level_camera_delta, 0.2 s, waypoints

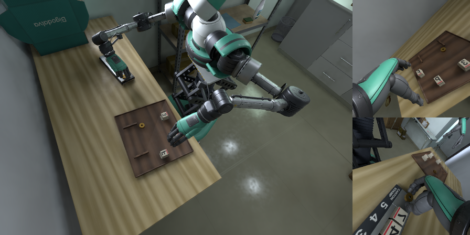R -237 740 687, 1 100 -1, 77 -1 -64, 27, tips 14 25 124, 23 68 125, 6 67 125, -10 40 62, -21 40 55. L 83 611 280, 0 100 0, 92 0 40, 96, tips 15 12 123, 21 -106 124, 4 -106 125, -13 -107 122, -28 -104 102. Base. Camera 786, 8 86 50, 100 -9 0

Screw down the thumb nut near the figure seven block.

R500500500501467501493t501502501i500496501m500497500r500500504l501499505 L500500500500500500500 B500500500
